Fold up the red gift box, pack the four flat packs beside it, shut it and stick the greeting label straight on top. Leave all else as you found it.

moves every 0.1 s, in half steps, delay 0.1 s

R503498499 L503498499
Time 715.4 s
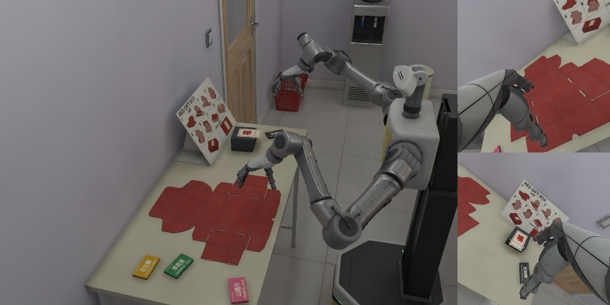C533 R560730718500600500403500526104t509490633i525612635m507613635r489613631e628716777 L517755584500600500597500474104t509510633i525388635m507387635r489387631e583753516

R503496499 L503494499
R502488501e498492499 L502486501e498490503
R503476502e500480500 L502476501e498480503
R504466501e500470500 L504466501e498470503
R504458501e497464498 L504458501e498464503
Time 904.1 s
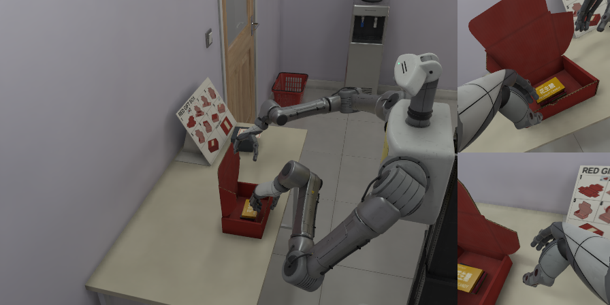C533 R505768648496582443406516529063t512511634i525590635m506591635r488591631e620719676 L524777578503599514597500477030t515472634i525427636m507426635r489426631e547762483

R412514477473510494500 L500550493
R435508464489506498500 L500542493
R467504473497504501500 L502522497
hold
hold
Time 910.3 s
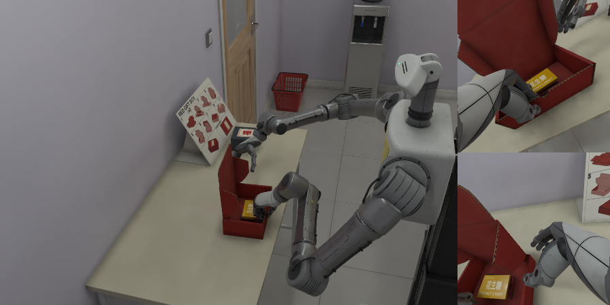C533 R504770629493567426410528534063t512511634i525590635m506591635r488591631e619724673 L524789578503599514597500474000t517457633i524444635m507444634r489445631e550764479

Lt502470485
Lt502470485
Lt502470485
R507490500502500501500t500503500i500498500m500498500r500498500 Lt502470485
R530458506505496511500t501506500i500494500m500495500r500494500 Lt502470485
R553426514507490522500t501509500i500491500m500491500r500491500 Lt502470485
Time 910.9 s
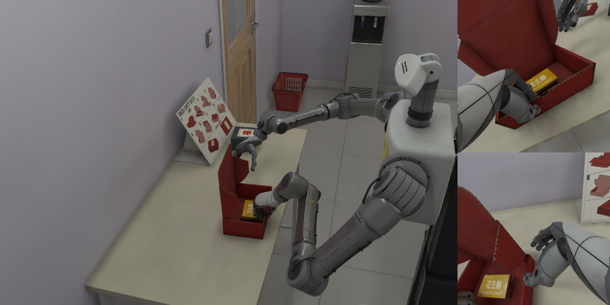C533 R505769630492567427410526533061t512512634i525589635m506590635r488590631e620724674 L524789578503599514597500474000t517457633i524444635m507444634r489445631e550764479

R564410516508488527500t502510501i500490500m500490500r500490500 Lt502470486
R559408513511488527500t500502500i500499500m500497500r500495500e571444531 Lt502470486
R537406498518490524500t500509499i500495499m500498499r500495500 Lt501470485
R514402483524494518500t500499500i500498500m500498500r500499500 Lt501470485
R492396468529498517500t500503500i500495500m500496500r500497500 Lt501470485
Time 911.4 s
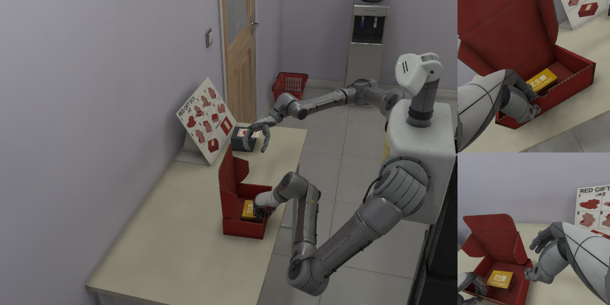C533 R518745633483574435404501527040t514524634i525579635m506581635r488579631e637712682 L524789578503599514597500474000t517457633i524444635m507444634r489445631e550764479

R476400460532500514500t500501501m500496501r500498500 Lt501470486
R458420448528500509500t501509499i500496499m500499500 Lt501470486
R443444438521500504500t502522495i499489498m500495499 Lt501470486
R428464431516500501500t500501500i500499500m500499500 Lt501470486
R421472428513502499500t499493501i500503501 L502508497t501470486
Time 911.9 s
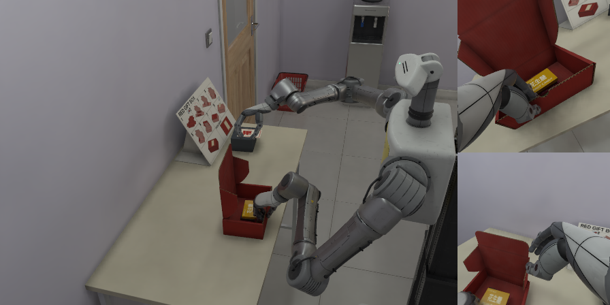C533 R507725622476586455404486525019t517537632i524570634m506575635r488577631e623708680 L524789578503599514597500474000t517457633i524444635m507444634r489445631e550764479

R420476425511502498500 Lt501470486
R428480431511502498500t499495501 Lt501470486
R460488456i500501500 Lt501470486
Lt501470486
R503498499 Lt501470486
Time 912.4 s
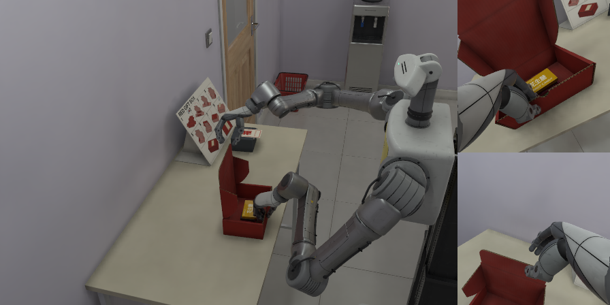C533 R490721607477590462404486525033t515526634i525575635m506576635r488577631e596708669 L524789578503599514597500474000t517457633i524444635m507444634r489445631e550764480

Lt501470486
R501504498t500503500i500499500m500498500r500498500 Lt500470486
R499518494500498500500t501506500i500496500m500495500r500495500 Lt500470486
R497532493i500496500m500495500 Lt500470486
R497536493500498500500t501505500i500496500m500495500r500495500e501516496 Lt500470486
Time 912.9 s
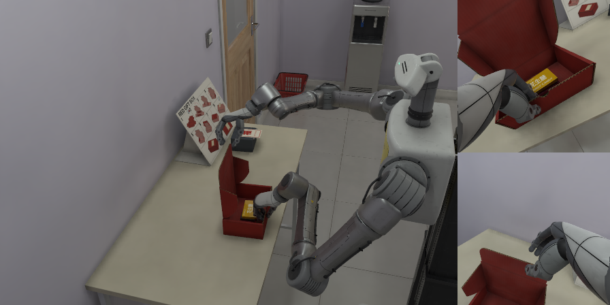C533 R490723607477590462404486525027t515530634i525573635m506572635r489573631e596710669 L524789578503599514597500474000t517457633i524444635m507444635r489445631e550764479

R498538492501498498500t501504500i500496500m500495500r500495500 Lt500470486
R498536492501498498500t501504500i500496500m500495500r500495500 Lt500470486
R498534492500498500500t501504500i500495500m500495500r500495500 Lt500470486
R501520496t501504500i500495500m500495500r500495500 Lt500470486
Rt501504500i500495500m500495500r500495500 Lt500470486
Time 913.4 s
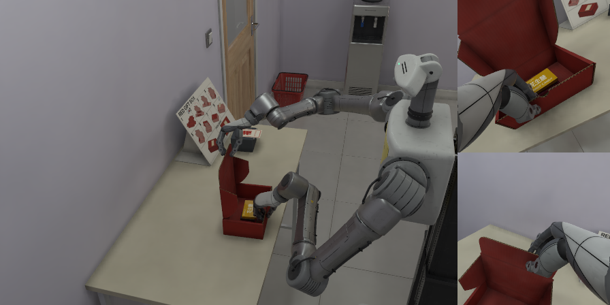C533 R490733605479590462404487523013t516536634i525566635m506565635r489566631e596715668 L524789578503599514597500474000t517457633i524444635m507444634r489445631e550764479

Rt501504500i500495500m500495500r500495500 Lt500470486
Rt501504500i500495500m500495500r500495500 Lt500470486
Rt501504500i500495500m500495500r500495500 Lt500470486
Rt501504500i500495500m500496500r500495500 Lt500470486
Rt500501499i500499499m500499499r500496500 Lt499470486
